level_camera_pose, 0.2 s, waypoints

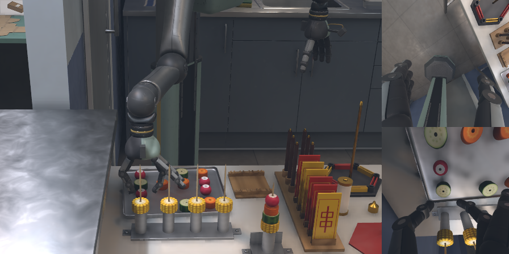R -109 781 1356, 2 99 -15, 100 -1 9, 45, tips 0 -32 145, 23 103 129, 0 30 147, -23 103 129. L 415 575 1839, 0 100 0, -57 0 -82, 126, tips 0 76 145, 23 -74 147, 0 -74 147, -23 -74 147. Base. Camera 855, 1 41 91, 100 -2 0
R473695589502599485600499509045t500500500i500500500m500500500r500500500 L604644710500600500443500418126t500500500i500500500m500500500r500500500 B500500500

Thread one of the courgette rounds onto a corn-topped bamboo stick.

R472697590501599486600500506046
